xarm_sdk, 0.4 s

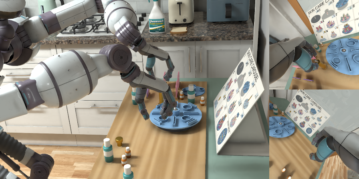R 802 -293 213, -1 0 -100, 95 30 -1, 38, tips 21 29 153, 34 87 155, 9 87 155. L 774 136 155, 4 1 -100, -92 -39 -4, 34, tips 21 -31 153, 33 -85 154, 9 -85 154. Base. Camera 963 -1377 821, -18 89 -42, 98 16 -8
right.set_servo_cartesian([802.4, -292.9, 212.8, -179.4, 0.0, 107.7])
right.set_gripper_position(269)
right.move_thumb(21.5, 28.7, 153.0)
right.move_index(33.8, 86.6, 154.6)
right.move_middle(9.5, 87.0, 154.8)
left.set_servo_cartesian([774.3, 136.3, 154.5, -177.7, -0.3, -66.8])
left.set_gripper_position(243)
left.move_thumb(21.1, -30.8, 152.9)
left.move_index(33.4, -85.5, 154.4)
left.move_middle(8.8, -85.1, 154.1)
base.move(0.0, 0.0, 0.0)

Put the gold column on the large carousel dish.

right.set_servo_cartesian([802.5, -292.8, 212.9, -179.4, 0.0, 107.7])
right.move_thumb(21.6, 28.5, 153.0)
right.move_index(33.8, 86.4, 154.8)
left.set_servo_cartesian([775.2, 136.9, 112.8, -177.8, -0.1, -60.5])
left.set_gripper_position(246)
left.move_thumb(20.9, -30.6, 152.9)
left.move_middle(8.7, -85.3, 154.2)
base.move(0.0, 0.1, 0.0)
